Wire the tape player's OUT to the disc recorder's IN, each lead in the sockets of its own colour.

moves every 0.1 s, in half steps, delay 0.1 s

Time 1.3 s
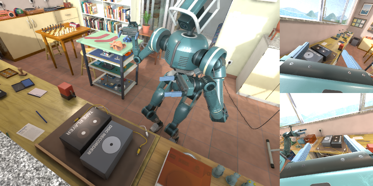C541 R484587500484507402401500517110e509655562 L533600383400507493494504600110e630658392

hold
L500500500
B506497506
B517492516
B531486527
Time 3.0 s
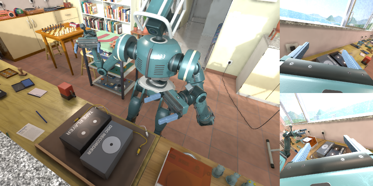C541 R433587438518507402402501482110e435655505 L518600345408507460461504592110e606658385

hold
hold
hold
hold
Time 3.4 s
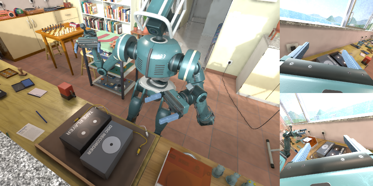C541 R434586438518507402402500482110e435655505 L518600345408507460461504592110e606658385

R501512482504498502497 L508504493502498498491
R501526460508494503490 L515510483506498494473
R499540436514492503500 L522516472507496489500
R498550420518490505493 L529520466509496487464
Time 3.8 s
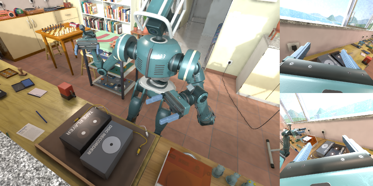C541 R434589434520510402402500480100e435655505 L520601344409509460460503591097e608657385

R499558412521488506500 L535524461511494485500
R503560408521488506493 L539528457513492481463
R509562407523490506500 L539530459513492481500
R517562410523492506493e458464481 L539530463513492481463
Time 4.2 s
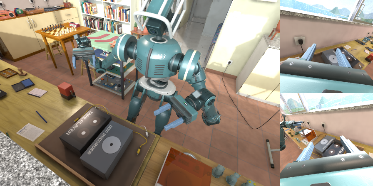C541 R434600416527524407404500472086e430651505 L527606336412522457456501590061e613653383

R532564415523494506500e458464473 L538532467513492481500
R544564420525496508494e457464463 L538532469512492479466
R555562430525498508500e462468451 L534530473511492481500
R561560435525500508494e471478430 L532528475511492481475
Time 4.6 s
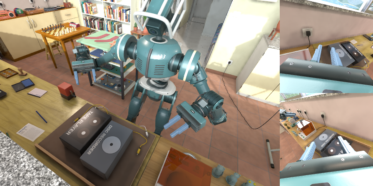C541 R440614398530541414406500467073e421643500 L534612329419538455452500588025e619648381

R568560439525502508500e483494411 L527524480509494485500
R570558439525502508493e498506396 L521516486505496490500
R574556438525504508500e511512387 L512508493
R576554440525506506495e525514382 L504504498502500498500
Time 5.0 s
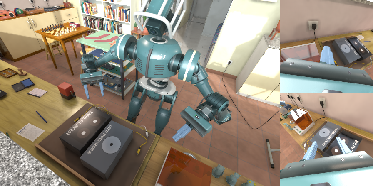C541 R454626385527557423406500467059e417641483 L540617324426549455448500585000e622644380

R578552444525510506500e537514381
R580550446525512506495
R582546450525514506500
R583544452527516506495
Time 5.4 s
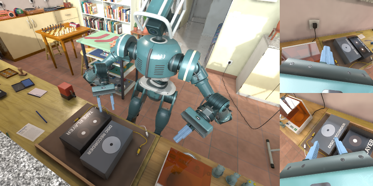C541 R470637373520571433404501473049e424644458 L540618324426550455448500585000e622644380

R587542451527520506500e562484395
R587542453524522504496e553462402
R581538458520526504500e545450412
R570532465516532505497e548448420
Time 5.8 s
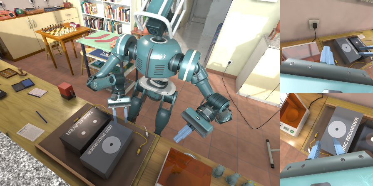C541 R488646362508583445401500486040e436640436 L540618324426550455448500585000e622644380

R562526471514536505500e553450428
R556524476513536507500e553450438
R551522480511536507500e556450446
R547526480508536505496e556450452
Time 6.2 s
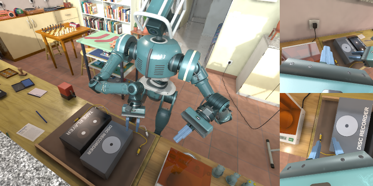C541 R501652356491589455401496510037e447630421 L540618324426550455448500585000e622644380

R541540481506532506500e555460460
R533554479506528506500e550468470
R519566483504518502500e533486483
R505572484e516506497
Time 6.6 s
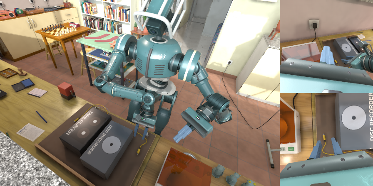C541 R510660352477590463406489533033e458621412 L540618324426550455448500585000e622644380

R497578486e507526508
R495576486500500500500
R495566490
R497552492
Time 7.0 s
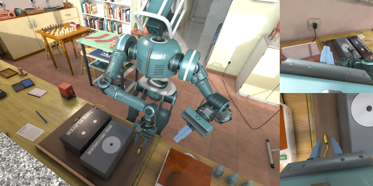C541 R510676348476590464407489536033e461624412 L540618324426550455448500585000e622644380

R500528496
hold
R500500500
hold
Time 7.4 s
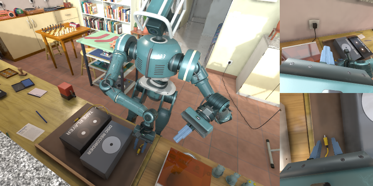C541 R510682347476590464407489536033e463627413 L540618324426550455448500585000e622644380

R500500500500500500490
R500504500
R502508502500498500500
R502512502
